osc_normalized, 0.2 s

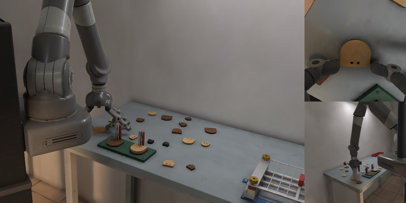R 343 279 19, 0 0 -100, 91 -42 0, 51, tips 0 -38 160, 30 124 157, 0 36 162, -30 124 157. Base. Camera -206 -921 638, 53 77 -35, 83 -55 5

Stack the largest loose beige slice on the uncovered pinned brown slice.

[0.001, 0.001, -0.039, 0.000, 0.000, 0.000, 0.42, 0.000, 0.027, -0.009, 0.000, 0.000, 0.000, 0.000, -0.027, -0.008, 0.000, 0.000, 0.000, 0.000, 0.000, 0.000]
